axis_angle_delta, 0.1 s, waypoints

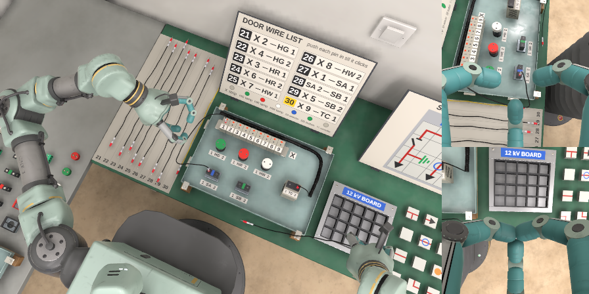R 333 -405 284, 41 -7 -91, -42 -90 -12, 3, tips 0 -7 132, 8 3 131, -10 6 132. L 421 108 311, 0 -72 -70, -77 -45 46, 36, tips 0 28 132, 22 -12 132, -22 -13 132. Base. Camera 191 -98 1196, 24 11 -96, 41 -91 0

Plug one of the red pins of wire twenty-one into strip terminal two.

right position: 1.7 -0.1 8.6; rotation: -0.27 -0.95 0.13 13.3; gripper: 0.0; thumb: 0.0 0.2 -0.2; index: -0.3 -0.1 -0.2; middle: 0.4 -0.2 -0.3
left position: 0.8 -8.0 0.0; rotation: 0.47 0.72 0.51 1.7; gripper: 4.0; thumb: 0.0 0.0 0.0; index: 0.2 -0.2 0.1; middle: -0.2 -0.2 0.1
base: 0.0 0.1 0.0
